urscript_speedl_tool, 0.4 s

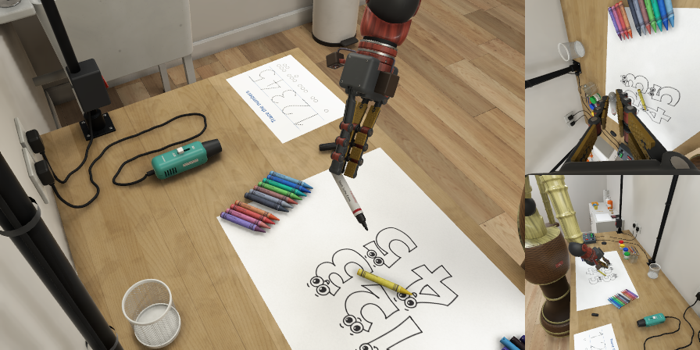R 109 623 579, -30 75 -59, 64 61 46, 15. Camera 835, -3 74 67, 100 4 0

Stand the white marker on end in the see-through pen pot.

speedl(in_tool([0.033, -0.160, 0.034, 0.04, 0.23, -1.06]), a=5)
rq_move(238)
